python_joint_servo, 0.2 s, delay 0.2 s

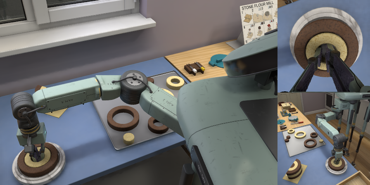R joints -38 102 -94 68 -77 91 -74, 413 601 49, 0 0 -100, 0 100 0, 9. Torso joints 567. Base. Camera -283 361 872, 77 -14 -62, -16 -99 2
arm.servo_j([-0.670, 1.789, -1.642, 1.191, -1.345, 1.588, -1.287])
arm.gripper.move(0.009)
torso.move(0.567)
base.move(0.000, 0.000, 0.000)

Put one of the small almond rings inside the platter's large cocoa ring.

arm.servo_j([-0.672, 1.781, -1.647, 1.191, -1.350, 1.580, -1.286])
arm.gripper.move(0.004)
